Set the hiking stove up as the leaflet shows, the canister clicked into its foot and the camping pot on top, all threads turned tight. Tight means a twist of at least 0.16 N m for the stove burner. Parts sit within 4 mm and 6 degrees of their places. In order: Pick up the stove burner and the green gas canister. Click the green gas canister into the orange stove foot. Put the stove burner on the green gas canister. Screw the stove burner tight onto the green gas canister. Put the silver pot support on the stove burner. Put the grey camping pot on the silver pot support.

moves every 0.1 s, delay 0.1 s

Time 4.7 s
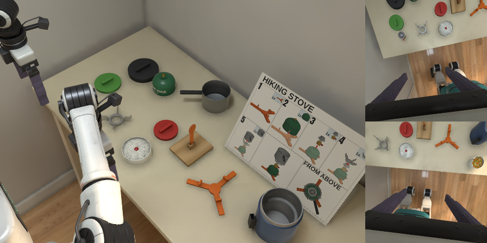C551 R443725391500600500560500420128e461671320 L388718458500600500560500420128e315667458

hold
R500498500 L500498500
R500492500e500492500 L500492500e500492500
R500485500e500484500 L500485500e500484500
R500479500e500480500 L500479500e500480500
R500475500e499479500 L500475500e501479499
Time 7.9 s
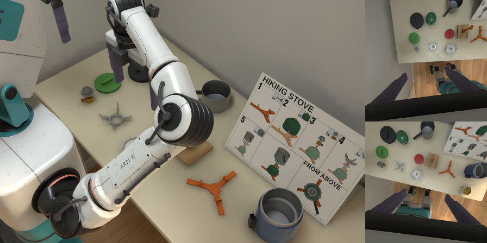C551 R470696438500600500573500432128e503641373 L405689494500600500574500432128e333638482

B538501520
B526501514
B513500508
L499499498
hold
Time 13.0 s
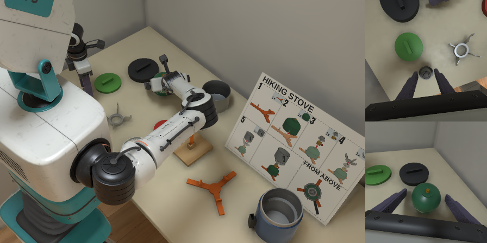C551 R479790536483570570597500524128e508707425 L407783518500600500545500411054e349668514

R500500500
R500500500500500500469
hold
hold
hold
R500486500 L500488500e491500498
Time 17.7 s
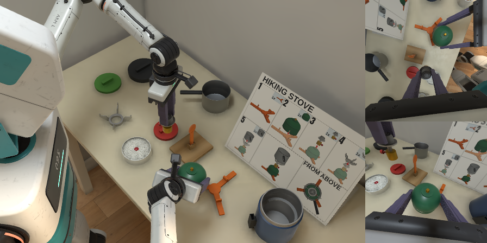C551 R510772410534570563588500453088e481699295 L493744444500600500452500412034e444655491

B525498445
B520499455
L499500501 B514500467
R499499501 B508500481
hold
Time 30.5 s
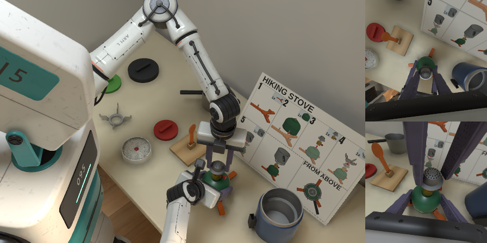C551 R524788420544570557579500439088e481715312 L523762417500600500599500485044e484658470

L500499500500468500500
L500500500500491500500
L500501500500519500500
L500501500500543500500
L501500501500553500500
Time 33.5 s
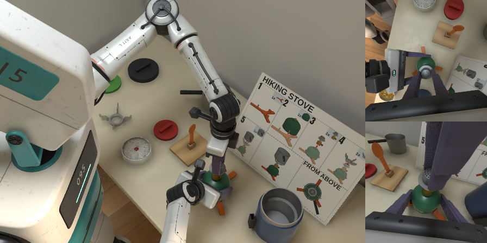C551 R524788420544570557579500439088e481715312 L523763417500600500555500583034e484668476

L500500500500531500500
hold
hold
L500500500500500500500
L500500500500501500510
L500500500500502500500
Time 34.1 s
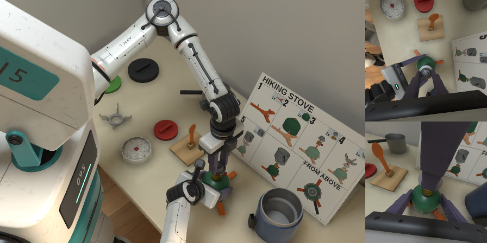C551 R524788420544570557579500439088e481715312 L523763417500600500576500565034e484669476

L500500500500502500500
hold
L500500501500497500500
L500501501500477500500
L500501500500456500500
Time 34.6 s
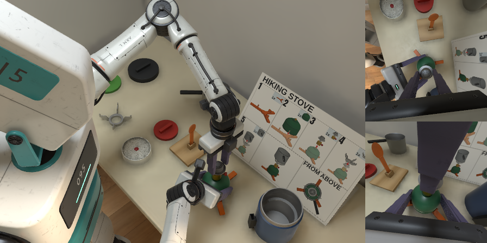C551 R524788420544570557579500439088e481715312 L523763418500600500573500569044e484669476

L501500500500448500500
L501499500500447500500
L500500500500447500500
L500500500500446500500e500495497
L500500500500446500500
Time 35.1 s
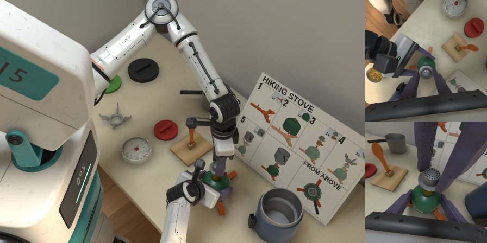C551 R524788420544570557579500439088e481715312 L523763417500600500482500598044e484665474

L500500500500446500500
L500500500500446500500
L500500500500447500500
L500500500500447500500
L500501500500446500500
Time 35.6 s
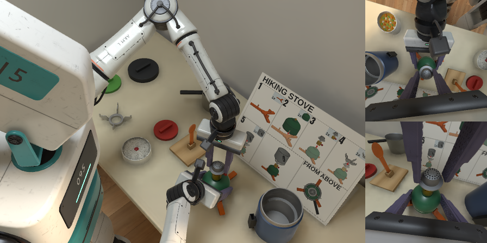C551 R524788420544570557579500439088e481715312 L523763417501600500406501534044e484661472

L500500501500446500500
L500500500500446500500e500500499
L500500500500446500500
L501500501500446501500e501502501
L501500500500447500500
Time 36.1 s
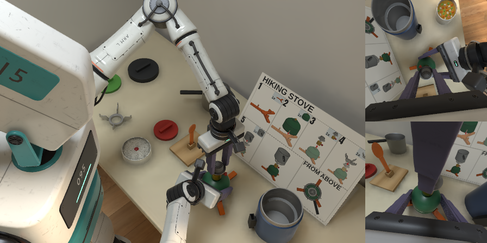C551 R524788420544570557579500439088e481715312 L523763417500600500431500428044e484658470

L500501500500447500500e500501501
L499500500500446500500e500503503
L500500501500446500500
L500500500500446500500e500501501
L500500500500446500500
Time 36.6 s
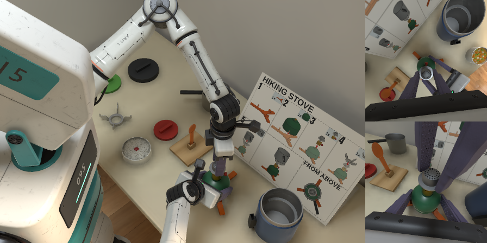C551 R524788420544570557579500439088e481715312 L523763417500600500527500404044e484658470

L500501500499447500500e500502502
L501500499500447500500
L500500500500446500500e500500500
L500500500500446499500e499502503
L499500501500446500500
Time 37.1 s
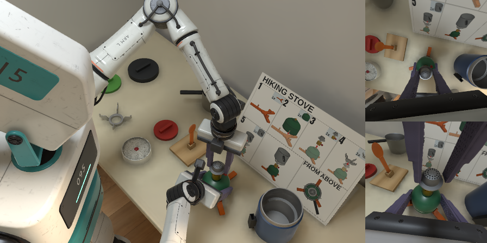C551 R524788420544570557579500439088e481715312 L523763417500600500597500474044e484658470

L500500500500450500482
L501500500500468500500
L500500500500490500500
L500500500500519500500
L500500500500543500500
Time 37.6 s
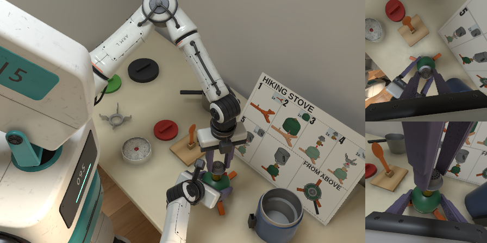C551 R524788420544570557579500439088e481715312 L523763417500600500599500510034e484656468

L501501501500552500500
L501501501500554500500
L501501501500554500500
L502501501500554500500
L502501501500554500500
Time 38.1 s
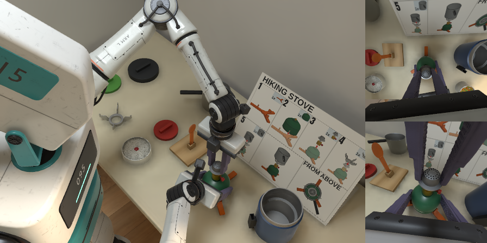C551 R524788420544570557579500439088e481715312 L523763417500600500560500420034e484661472

L502501500500554500500e501512507
L502501500500554500500
L502501500500554500500
L502501500500554500500
L502501499500554500500
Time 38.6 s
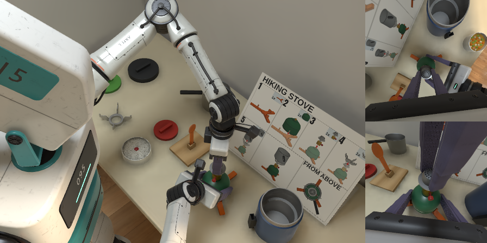C551 R524788420544570557579500439088e481715312 L523763418500600500462500407034e484666475

L502501499500555500500
L502501499500555500500e500499500
L502501498499554500500
L502501498499554500500
L501501498499554500500e500498499
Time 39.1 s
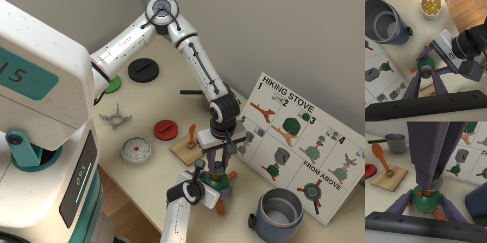C551 R524788420544570557579500439088e481715312 L523763418500600501401500486034e484667476

L501501498499554500500
L501501498499554500500
L501501498499554500500
L500501498500554500500e500495497
L500501498500554500500
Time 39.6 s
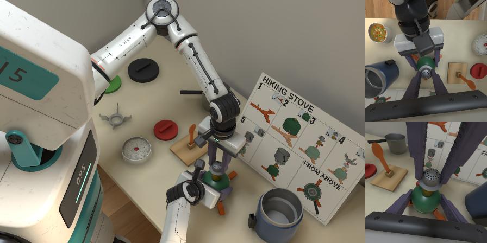C551 R524788420544569557579500439088e481715312 L523763418501600500438500578034e484667475

L500501499500555501500
L500501499500555501500e501501500
L500501499500554501500e500497499
L500501499500553500500
L500501500500554500500
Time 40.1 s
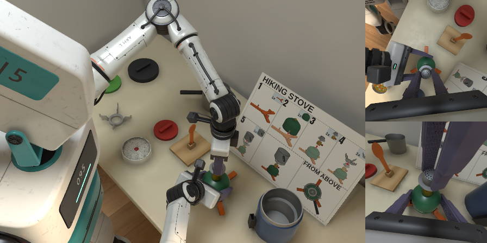C551 R524788420544570557579500439088e481715312 L523763417500600500527500596034e484667475

L500501500500550500500
L500501500500531500500
hold
hold
hold
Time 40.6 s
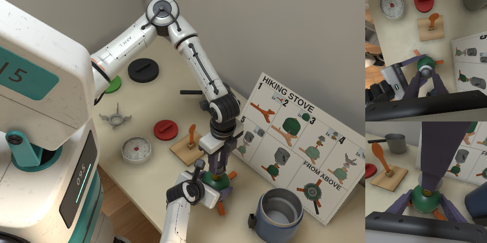C551 R524788420544570557579500439088e481715312 L523763417500600500576500565034e485668476

L500500501500501500510
L500500501500503500500
hold
L500500500500497500500
L500500500500477500500
L501500500500456500500
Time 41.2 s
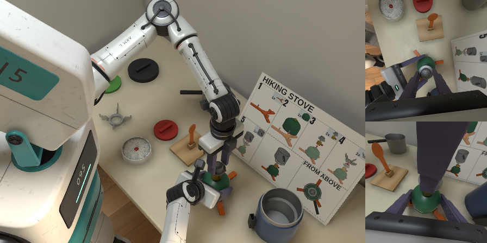C551 R524788420544570557579500439088e481715312 L523763417500600500576500565044e484668476

L501500500500448500500
L500501500500446500500
L500500500500446500500
L500500500500446500500
L500500500500446500500
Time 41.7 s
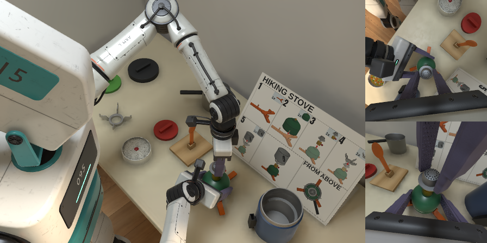C551 R524788420544570557579500439088e481715312 L523763417500600500481500598044e484664473

L500500500500447500500
L500500500500447500500e500495496
L501500500500446500500
L500500500500446500500
L500500501500446500500
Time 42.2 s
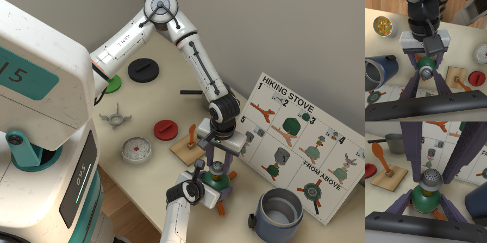C551 R524788420544570557579500439088e481715312 L523763417500600500410501543044e484661471

L500500500500447500500e500498498
L500501500500447500500
L500501501500446500500e501500499
L500500500500446500500e501502501
L500500500500446500500
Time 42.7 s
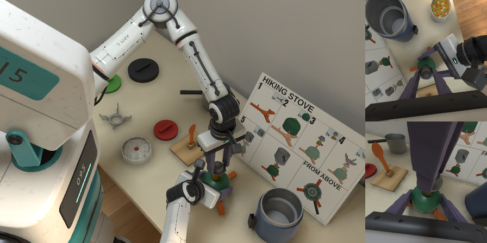C551 R524788420544570557579500439088e481715312 L523763417501600500417501444044e484658470

L500500500500446500500e500501500
L501500500500446500500
L500500501499447500500e500502502
L500500500499447500500e500501502
L500501500500446500500e500501501
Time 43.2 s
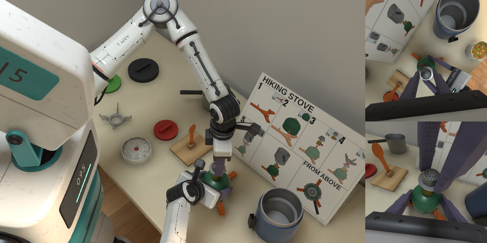C551 R524788420544570557579500439088e481715312 L523763417500600500517500401044e484658470

L501500500500446500500e500501500
L500500500500446500500e500499499
L500500500500446500500e500501501
L500500500500447500500
L500500501500447500500
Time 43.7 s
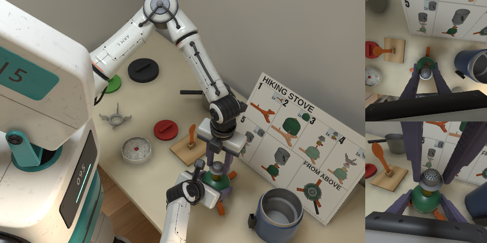C551 R524788420544570557579500439088e481715312 L523763417500600500594500465044e484658469

L500500500500450500482
L501500500500467499500
L500500500500490499500
L500500500500519500500
L501500500500543500500
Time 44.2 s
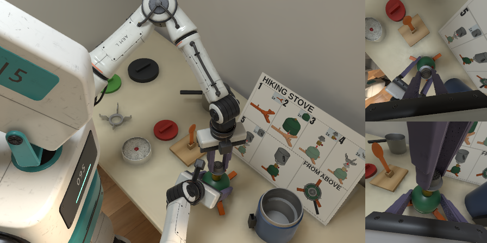C551 R524788420544570557579500439088e481715312 L523763417500600500598500519034e484655467

L501500500499553500500
L501500500500555500500
L501500500500554500500
L501500500500554500500e501513509
L501500500500554500500
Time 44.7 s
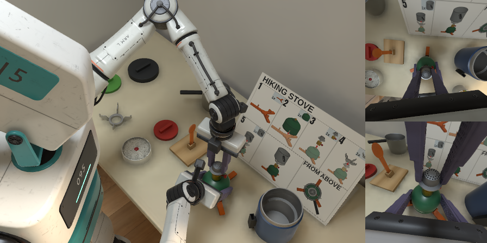C551 R524788420544570557579500439088e481715312 L523763417500600500569500427034e484661472

L502500500500554500500
L502500500500554500490
L502500500500554500500
L501500500500554500500
L502500499500554500500
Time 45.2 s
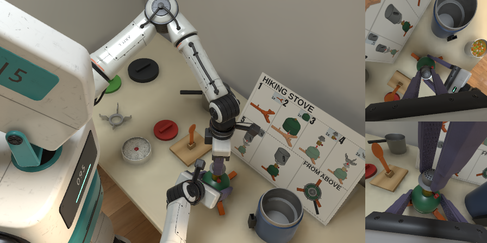C551 R524788420544570557579500439088e481715312 L523763418500600500472500404034e484666475

L502500499500555500500
L501500499500555499500e500500500
L501500499500554499500
L502500499500554500500
L501500499500554500500e501500499
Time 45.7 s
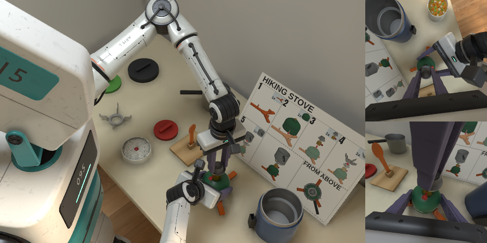C551 R524788420544569557579500439088e481715312 L523763418500600500403500476034e485667475

L501500499499554500500e500496498
L501500499499554500500
L501500499500554500500
L501500499500554500500e500499499
L500500499500554500500
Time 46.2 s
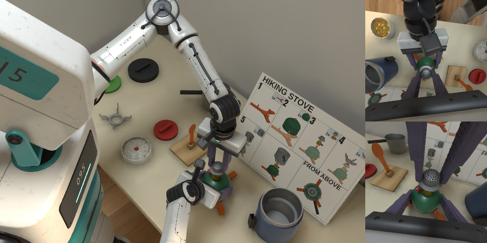C551 R524788420544570557579500439088e481715312 L523763418500600500423500564034e485667475

L500500499500554500500
L500500499500554500500e500501501
L500500499500554500500e500495497
L501500499500554500500
L501500500500554500500
